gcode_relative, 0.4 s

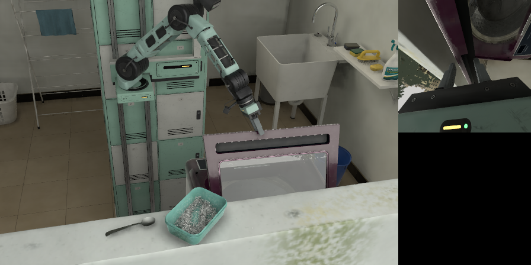R 719 334 1265, 39 38 -84, -92 5 -40, 42. Camera 2019 -222 2211, -80 19 -57, 22 98 2

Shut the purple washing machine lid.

G91 G1 X-20.4 Y1.1 Z-12.0 A-1.4 B-2.6 C-0.6 S37.1
